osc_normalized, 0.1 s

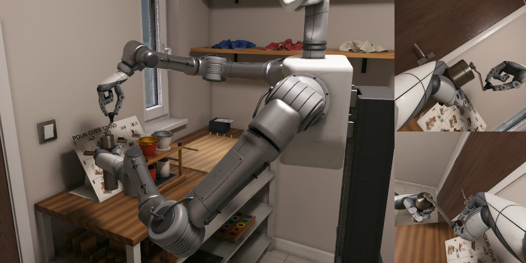R 745 -73 1261, -1 0 -100, 76 64 -1, 5, tips 16 37 133, 16 69 135, 7 48 67, -11 46 60. L 714 -3 1162, 33 -93 15, -93 -35 -10, 0, tips 18 -42 121, 22 -45 100, 6 -34 92, -9 -30 82. Base. Camera 35 1105 1564, 30 -91 -27, -95 -31 -1

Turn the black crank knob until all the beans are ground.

[-0.024, -0.007, 0.001, 0.000, 0.000, 0.000, 1.00, 0.000, 0.000, 0.000, 0.000, 0.000, 0.000, 0.000, 0.000, 0.000, 0.000, 0.000, 0.000, 0.000, 0.000, 0.000, 0.000, 0.000, 0.000, 1.00, 0.003, -0.007, -0.003, 0.000, 0.000, 0.000, 0.000, 0.000, 0.000, 0.000, 0.000, 0.000, 0.000, 0.000, 0.000]
